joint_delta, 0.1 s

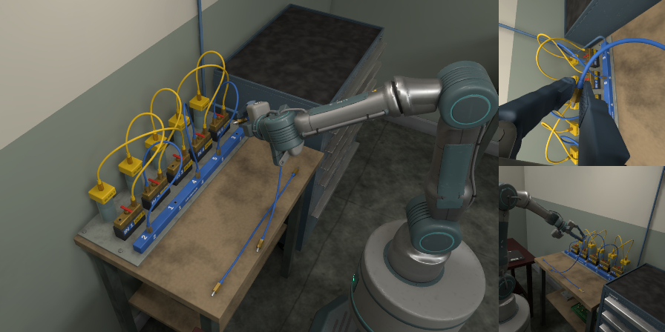R joints -19 4 114 -70 49 8, 588 2 284, 66 -53 -53, -44 29 -85, 12. Torso joints 27. Base. Camera 175 866 1051, 30 -65 -70, -90 -44 3

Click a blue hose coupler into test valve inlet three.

R468537485379522429488 B500500500
